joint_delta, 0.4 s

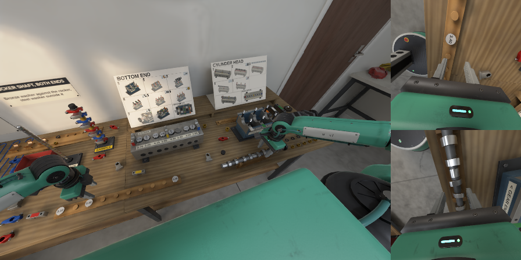R joints 76 94 -104 122 -105 65 -58, 360 -496 878, 0 0 -100, 100 -2 0, 52. L joints 64 70 -86 123 71 -77 -37, 434 335 888, 0 0 -100, 100 -3 0, 44. Torso joints 689. Base. Camera 127 -26 1477, 62 -22 -76, -33 -94 0

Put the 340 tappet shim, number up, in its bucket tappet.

R500499500499500500500500 L449550480479467572450500 B500500500
